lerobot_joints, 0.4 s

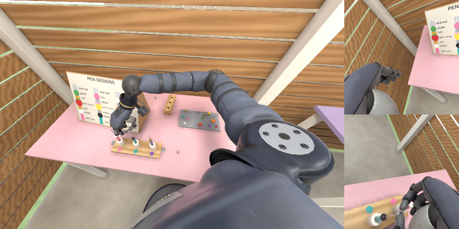R joints 73 35 -78 109 89 -67 -20, 439 -25 172, 0 -9 -100, -1 100 -9, 2, tips 18 33 107, 19 57 109, 7 44 67, -10 41 59, -21 41 54. L joints 102 76 -60 116 87 -98 38, 445 355 441, 0 0 -100, -100 0 0, 96, tips 15 12 123, 21 -106 124, 4 -106 125, -13 -107 122, -28 -104 102. Torso joints 720. Base. Head -34 52. Camera 113 -41 625, 51 -35 -79, -56 -83 0
{"right_j1.pos": 73.3, "right_j2.pos": 35.2, "right_j3.pos": -77.8, "right_j4.pos": 109.2, "right_j5.pos": 88.6, "right_j6.pos": -66.6, "right_j7.pos": -20.0, "right_grip.pos": 2, "right_thumb_x.pos": 18.1, "right_thumb_y.pos": 33.4, "right_thumb_z.pos": 106.7, "right_index_x.pos": 18.9, "right_index_y.pos": 56.5, "right_index_z.pos": 108.8, "right_middle_x.pos": 6.5, "right_middle_y.pos": 43.8, "right_middle_z.pos": 66.7, "right_ring_x.pos": -9.8, "right_ring_y.pos": 41.0, "right_ring_z.pos": 59.4, "right_little_x.pos": -21.4, "right_little_y.pos": 40.7, "right_little_z.pos": 53.6, "left_j1.pos": 102.3, "left_j2.pos": 76.2, "left_j3.pos": -60.1, "left_j4.pos": 115.7, "left_j5.pos": 87.4, "left_j6.pos": -97.8, "left_j7.pos": 37.9, "left_grip.pos": 100, "left_thumb_x.pos": 15.1, "left_thumb_y.pos": 12.0, "left_thumb_z.pos": 123.1, "left_index_x.pos": 21.1, "left_index_y.pos": -105.7, "left_index_z.pos": 124.2, "left_middle_x.pos": 4.0, "left_middle_y.pos": -106.2, "left_middle_z.pos": 125.3, "left_ring_x.pos": -12.5, "left_ring_y.pos": -106.9, "left_ring_z.pos": 121.5, "left_little_x.pos": -28.1, "left_little_y.pos": -104.4, "left_little_z.pos": 102.2, "t1.pos": 720.4, "forward.pos": 0.0, "left.pos": 0.0, "turn_left.pos": 0.0, "pan.pos": -34.1, "tilt.pos": 51.8}

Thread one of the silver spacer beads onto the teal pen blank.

{"right_j1.pos": 72.3, "right_j2.pos": 35.2, "right_j3.pos": -78.3, "right_j4.pos": 108.9, "right_j5.pos": 87.7, "right_j6.pos": -65.8, "right_j7.pos": -20.4, "right_grip.pos": 0, "right_thumb_x.pos": 18.4, "right_thumb_y.pos": 35.8, "right_thumb_z.pos": 105.1, "right_index_x.pos": 19.5, "right_index_y.pos": 52.7, "right_index_z.pos": 106.9, "right_middle_x.pos": 6.5, "right_middle_y.pos": 43.8, "right_middle_z.pos": 67.1, "right_ring_x.pos": -9.9, "right_ring_y.pos": 41.1, "right_ring_z.pos": 59.4, "right_little_x.pos": -20.7, "right_little_y.pos": 40.3, "right_little_z.pos": 54.1, "left_j1.pos": 102.3, "left_j2.pos": 76.2, "left_j3.pos": -60.1, "left_j4.pos": 115.7, "left_j5.pos": 87.4, "left_j6.pos": -97.7, "left_j7.pos": 37.8, "left_grip.pos": 100, "left_thumb_x.pos": 15.1, "left_thumb_y.pos": 12.0, "left_thumb_z.pos": 123.1, "left_index_x.pos": 21.1, "left_index_y.pos": -105.7, "left_index_z.pos": 124.2, "left_middle_x.pos": 4.0, "left_middle_y.pos": -106.2, "left_middle_z.pos": 125.3, "left_ring_x.pos": -12.5, "left_ring_y.pos": -106.9, "left_ring_z.pos": 121.5, "left_little_x.pos": -28.1, "left_little_y.pos": -104.4, "left_little_z.pos": 102.2, "t1.pos": 720.5, "forward.pos": 0.0, "left.pos": 0.0, "turn_left.pos": 0.0, "pan.pos": -34.1, "tilt.pos": 51.8}
